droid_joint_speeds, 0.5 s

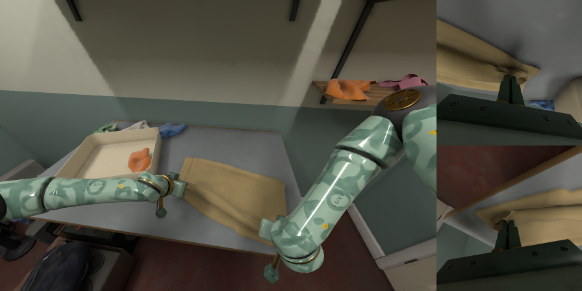R joints 112 16 -147 140 -164 83 -46, 336 -181 41, 40 -15 -90, 34 94 0, 2. L joints 77 46 -101 114 43 -63 89, 515 150 42, 60 -22 -77, 34 94 0, 3. Torso joints 327. Base. Head 0 40. Camera 156 0 553, 77 0 -64, 0 -100 0

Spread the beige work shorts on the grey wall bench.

[0.00, 0.01, 0.00, 0.00, -0.01, 0.00, 0.00, 0.63, -0.01, 0.00, 0.00, 0.00, -0.02, 0.00, 0.01, 0.64, 0.000, 0.000, 0.000, 0.000, 0.00, 0.00]
